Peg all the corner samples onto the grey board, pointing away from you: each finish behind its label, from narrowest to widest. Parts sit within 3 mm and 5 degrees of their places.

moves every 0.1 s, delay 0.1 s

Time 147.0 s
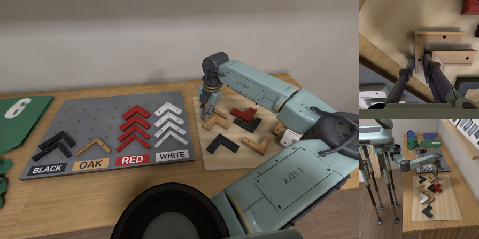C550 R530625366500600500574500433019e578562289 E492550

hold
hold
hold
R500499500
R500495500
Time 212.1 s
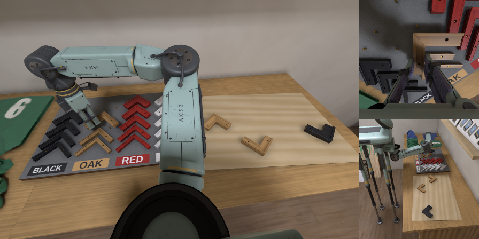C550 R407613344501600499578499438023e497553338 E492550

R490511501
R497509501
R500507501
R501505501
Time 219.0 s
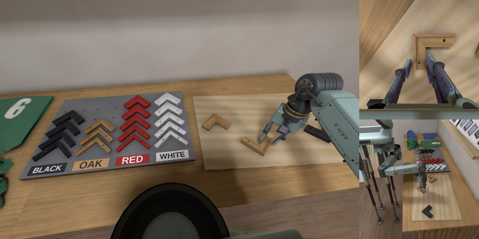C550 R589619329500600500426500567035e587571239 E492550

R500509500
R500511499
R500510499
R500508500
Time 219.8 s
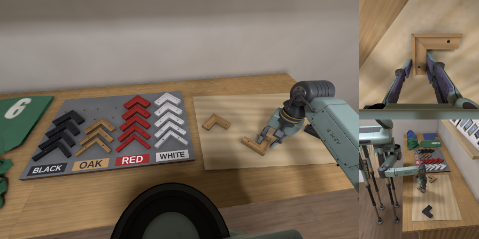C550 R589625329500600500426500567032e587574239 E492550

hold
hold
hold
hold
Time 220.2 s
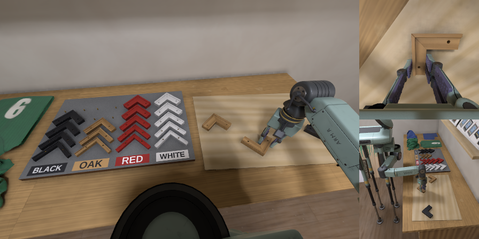C550 R589625329500600500426500567029e587574239 E492550

R500496500
R500490500
R500483500
R499478500
R497475500500501500500
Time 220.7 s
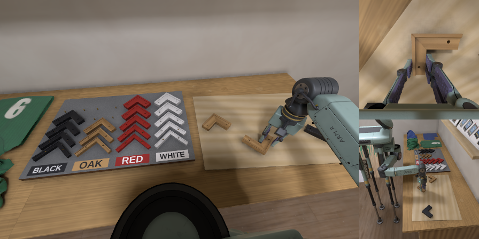C550 R589620329500600500426500567029e587571239 E492550

R493476501500503500500
R482480503500509500500e498482503
R469486506500515500500e497473505
R453492508500522500500e496472509
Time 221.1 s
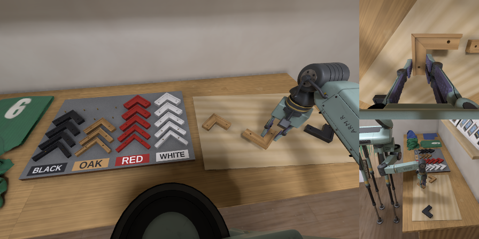C550 R584611330500600500432500573029e586562241 E492550

R442497510500527501500
R435501511500530501500
R432501512500532501500
R432500511500533501500e498489533
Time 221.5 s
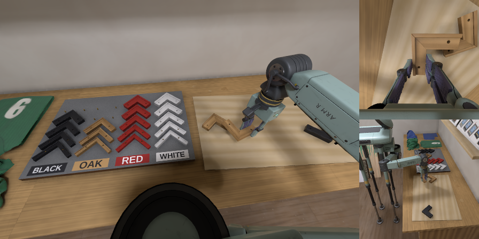C550 R560610334501600500465500594029e584554249 E492550

R432500511500533501500
R430500512500533501500
R430500512500533501500e488483548
R430500512501533501500e488499554
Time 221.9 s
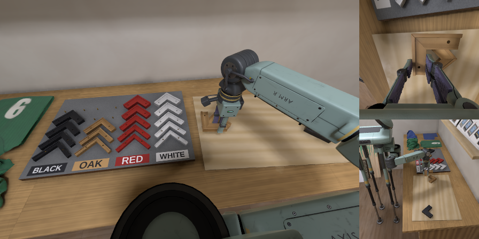C550 R531610339501600500512500599029e581547267 E492550

R431500512501533501500e484501557
R430500512500534501500e479503561
R431499512500534501500e472498560
R432500512501533501500e468504559
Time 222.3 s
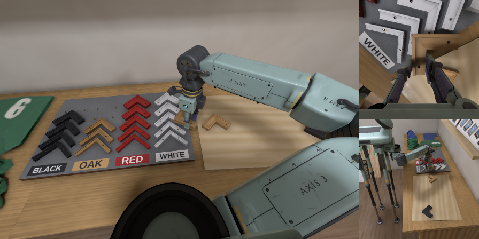C550 R502610343501600499556500583029e572547292 E492550

R431500512501533501500e461501557
R430500512500533501500e456506557
R430499512500534500500e450502552
R432500512501533500500e447497544
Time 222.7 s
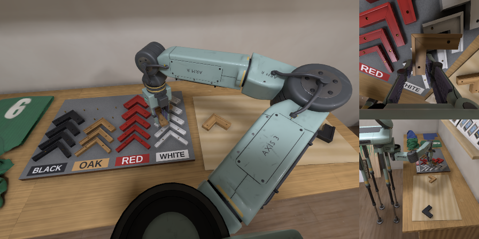C550 R473610348500600499587500549029e553549315 E492550

R432500512501533501500e445503541
R432500512501533501500e443505536
R431500512500533501500e438499529
R433500512501533500500e437494522
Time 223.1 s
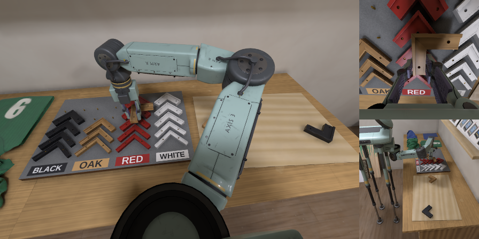C550 R445610353501600499600499504029e528549330 E492550

R432499512501534500500
R434502512501532501500
R439504512501529501500
R450508510501524501500
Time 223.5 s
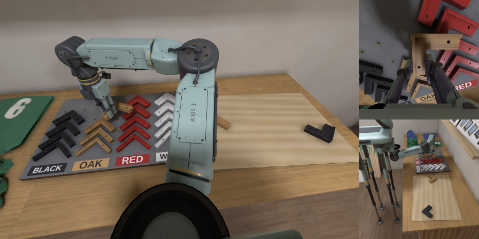C550 R417611358501600499591499459029e501548336 E492550

R463510508501519501500
R479512505501512501500
R490511504501506500500
R497509502
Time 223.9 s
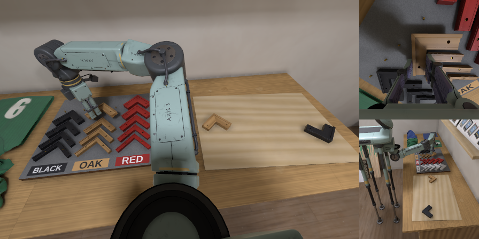C550 R403615360500600500579500439029e490550337 E492550

R499506501
R501504500
hold
hold
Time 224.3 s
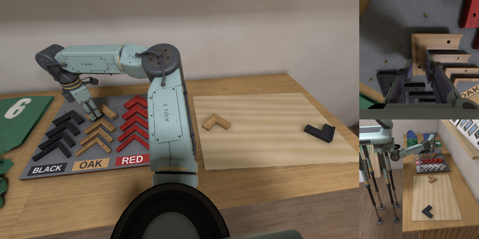C550 R403617360500600500579500438029e490551337 E492550

R500500501
hold
hold
hold
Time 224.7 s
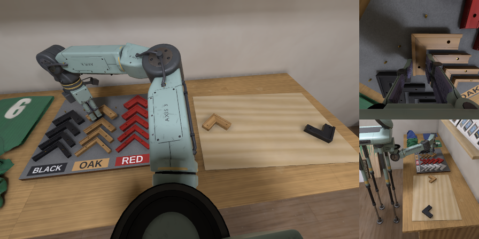C550 R403618360500600500579500438029e490551337 E492550

R500502500
R500504499
R500505499
R500505500
R500505501
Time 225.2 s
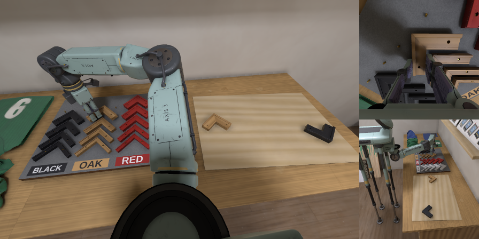C550 R403619360500600500579500438029e490552337 E492550

R500505500
R500504500
R500504500
R500504500
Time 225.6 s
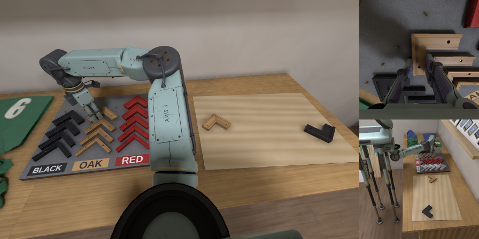C550 R403621360500600500579500438029e490553337 E492550

R500503500
hold
hold
R500500500
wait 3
R500500500500500500510
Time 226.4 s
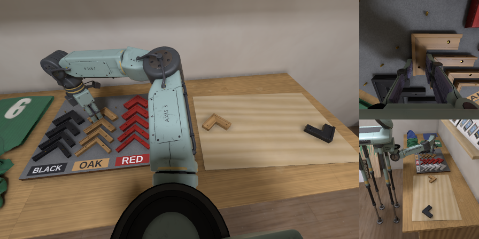C550 R403622360500600500579500438029e490553337 E492550

R500500500500500500504
hold
hold
hold
R500497500
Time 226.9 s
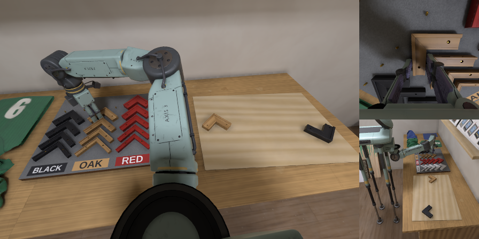C550 R403622360500600500579500438034e490553337 E492550

R500493500
R500487500
R501484500500499500508
R503482500
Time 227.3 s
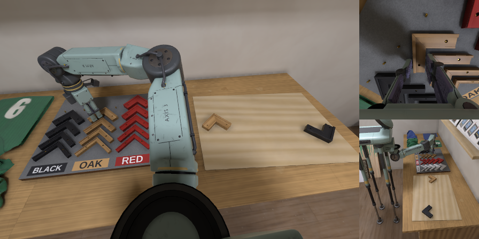C550 R403617360500600500579500439034e490551337 E492550

R510484499500496500500
R521487498500491500500
R535491497500486500500
R549496495499481500500
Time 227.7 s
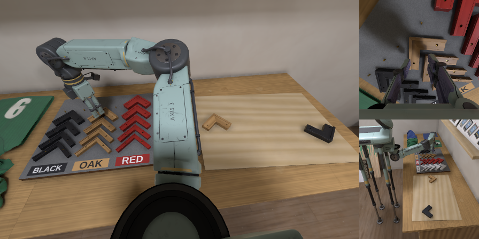C550 R411612360500600501585500448042e498547336 E492550

R559499494499477500500
R565500494500474500500
R567500494500473500500
R566500493499474499500
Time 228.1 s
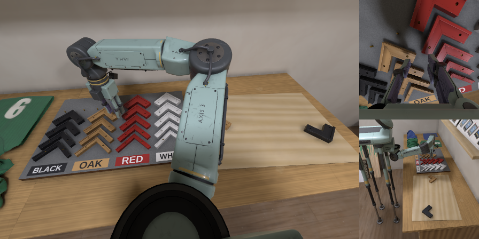C550 R437611357499600501598501481042e524547331 E492550

R566501493499474499500
R567501494499473499500e558513474
R567500494500473499500
R566500494500473499500
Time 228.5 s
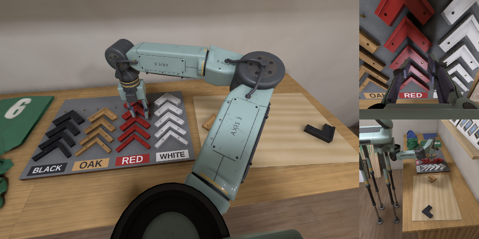C550 R464611354500600501598500519042e548551320 E492550

R567500493499473499500
R567501494499473500500
R568501494499473500500
R566500494500474499500
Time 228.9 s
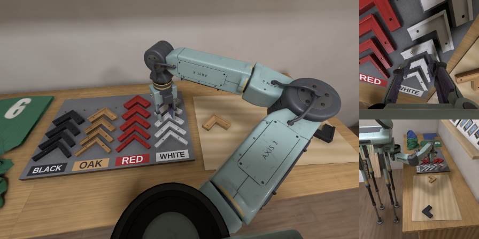C550 R492611352499600500584501554042e568557303 E492550

R567500494500474499500
R565500494500474499500
R567501494499473499500
R566500493500473499500e518502453
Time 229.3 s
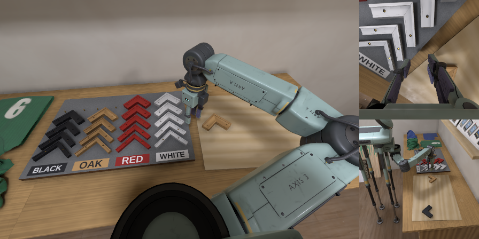C550 R520611349500600500558500582042e580564283 E492550

R566500494500473499500e514499455
R567500494500473499500e511504460
R567501494500473500500e507497462
R565500494500473500500e505493466
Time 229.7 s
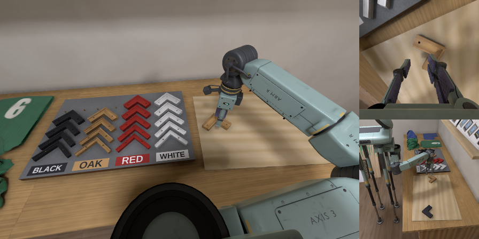C550 R547611346499600500523500597042e585564265 E492550

R566499493500473499500
R567500493500473499500
R565500494500473499500
R566500494500473499500
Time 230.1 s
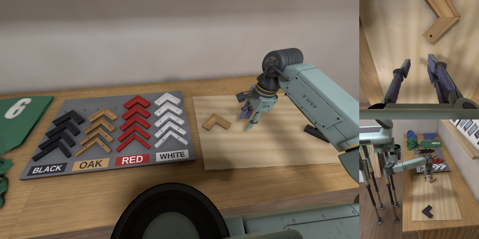C550 R575611343499600500485500599042e587566255 E492550

R565500494500473499500e500498491
R566501495500473499500e499489495
R564500495501474499500e499491500
R563499495501474499500
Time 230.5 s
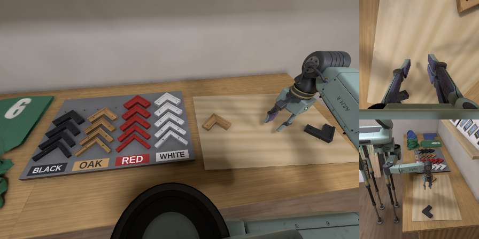C550 R603611341499600500449500586042e587564253 E492550

R555500495500477499500
R545500497500482498500
R530500499500487499500
R517500500500492499500
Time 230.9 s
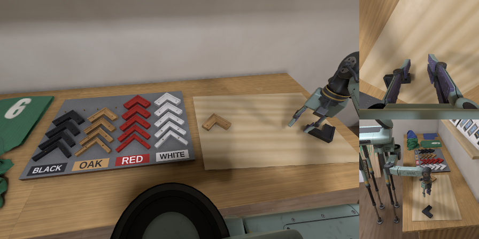C550 R622611339499600500428499570042e586565257 E492550

R507500501500496499500
R502500501
hold
hold
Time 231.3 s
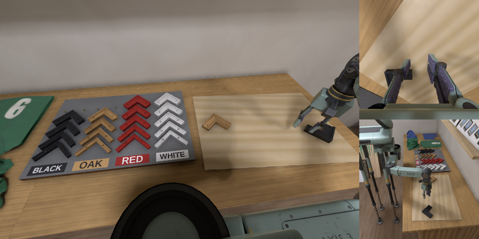C550 R624611339500600500426500567042e586565258 E492550

hold
hold
B500497500
B500491500
B500482500
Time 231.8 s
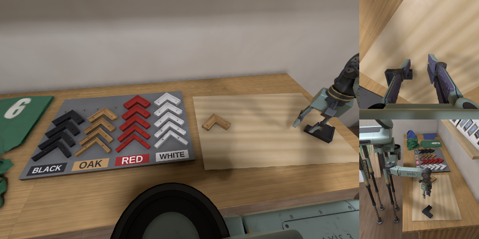C550 R624611339500600500426500567042e587565258 E492550

B500474500
B500468500
B500464500
B500461500
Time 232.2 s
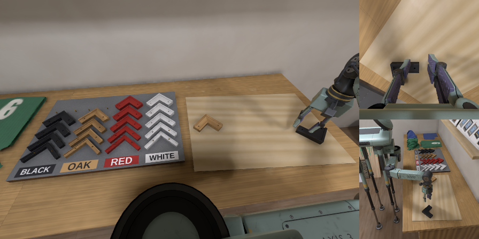C550 R624611339500600500426500567042e587565258 E492550

B500460499
B500461499
B500462500
B500466500
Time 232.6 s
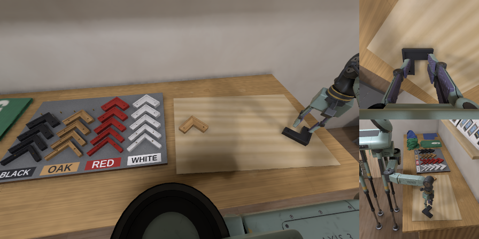C550 R623611339500600500426500567042e586565258 E492550

B500472500
B500480500
R499499500 B500487500
hold
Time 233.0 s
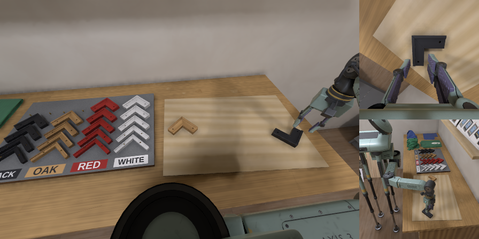C550 R623611339500600500426500567042e586565258 E492550

hold
hold
hold
hold
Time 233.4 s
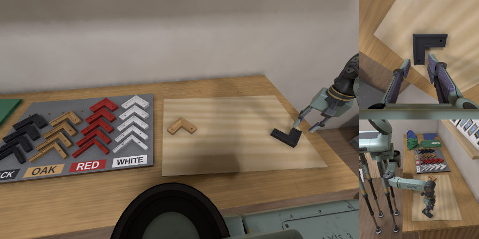C550 R624611339500600500426500567042e586565258 E492550

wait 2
R500501500
R500503500
R500507500
R500511500
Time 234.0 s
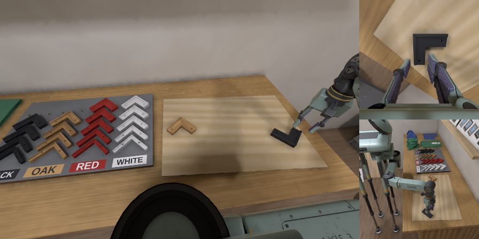C550 R624612339500600500426500567042e586565257 E492550

R500513500
R500512500
R500510500
R500508500
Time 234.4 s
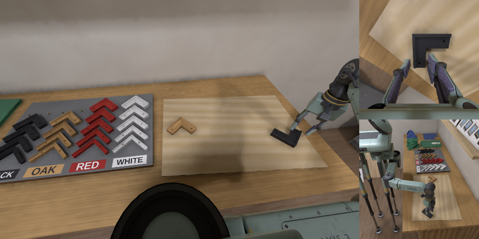C550 R623617339500600500426500567042e587568257 E492550

R500505500
hold
hold
hold
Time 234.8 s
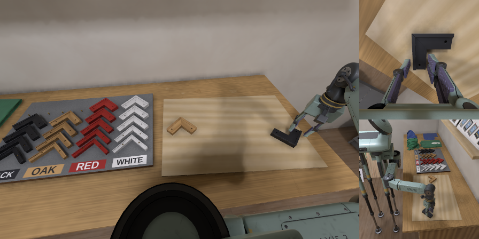C550 R624619339500600500426500567042e587568257 E492550

R500503501
R500505501
R500509501
R500511500
R500511500
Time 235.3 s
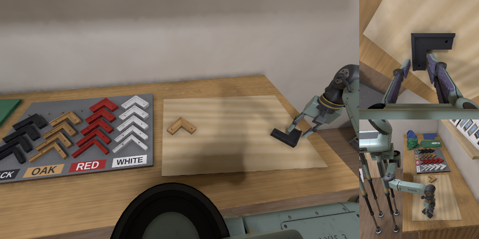C550 R624621339500600500426500567042e587570257 E492550

R500509500
R500505500
R500503500500500500486
hold
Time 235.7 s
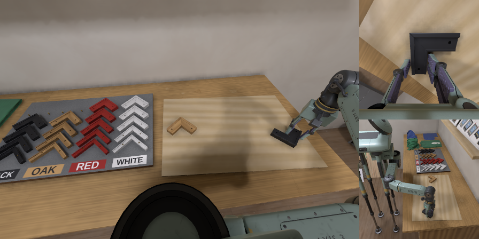C550 R623625339500600500426500567042e587571257 E492550

hold
hold
hold
hold
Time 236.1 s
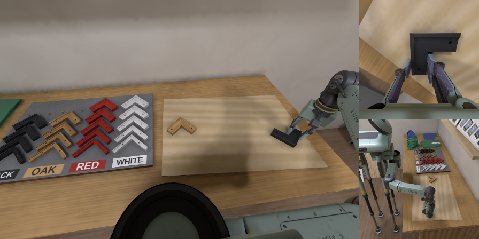C550 R623625339500600500426500567036e587571257 E492550

R500499500
R500495500
R500490500
R500483500
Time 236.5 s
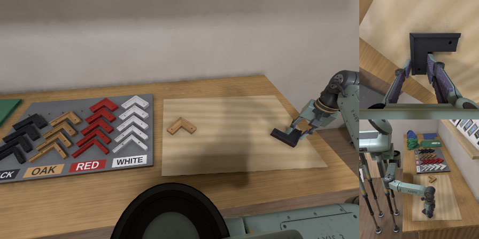C550 R623624339500600500426500567035e587570257 E492550

R500477500
R497474500500501500500
R492475501500503500500
R481480503500507500500
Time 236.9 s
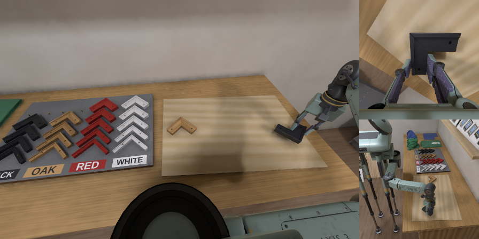C550 R623615339500600500426500568035e586565257 E492550

R469486505500511500500
R453493507500516500500
R442497508500521501500
R434500510500524501500
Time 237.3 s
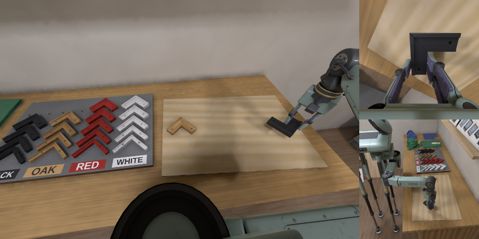C550 R608609341501600500440500580035e586563254 E492550

R432500510500525501500
R430500511500525501500
R429500511500525501500
R431500510500525502500
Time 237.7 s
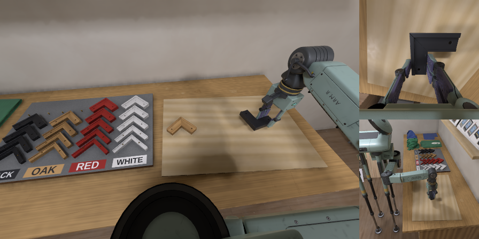C550 R580609346501600500472500596035e586559257 E492550

R431500510500525502500
R431500511500525501500
R429500511500525501500
R430500511500525501500
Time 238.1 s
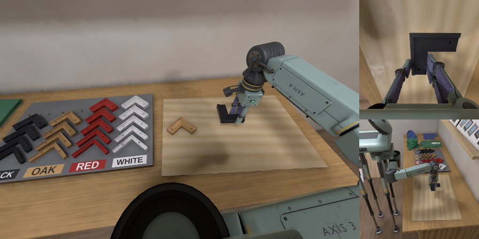C550 R551610350501600500507500600035e583554267 E492550

R430500511500526501500
R430500511500526501500
R430500510500525501500e479488544
R430499510500525501500e478500549
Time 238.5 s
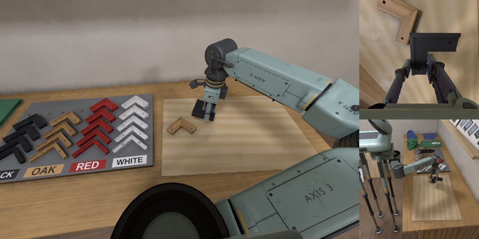C550 R522610354501600500542500591035e576548285 E492550

R430499511500526501500e473500550
R430500511501526501500e468500550
R430500511501526500500e464504551
R431500510500525500500e460502548
